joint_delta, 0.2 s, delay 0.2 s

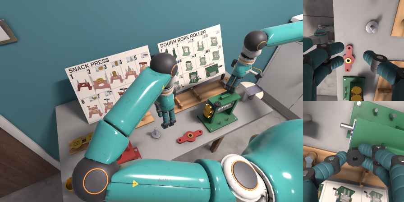R joints 131 66 -77 119 112 -90 -26, 411 -108 167, 1 0 -100, -31 95 0, 16, tips 0 -17 145, 12 15 146, -12 18 146. L joints 125 99 -65 126 -59 103 60, 365 283 222, -1 0 -100, 100 0 -1, 28, tips 0 23 145, 12 -22 147, -12 -22 147. Torso joints 370. Base. Camera 54 446 726, 61 -24 -75, -41 -91 -5

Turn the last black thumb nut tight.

R540503448500511528999485t500515494i500488495m500487495 L498499498500498498499501t500501500i500500500m500499500 T501 B500500500
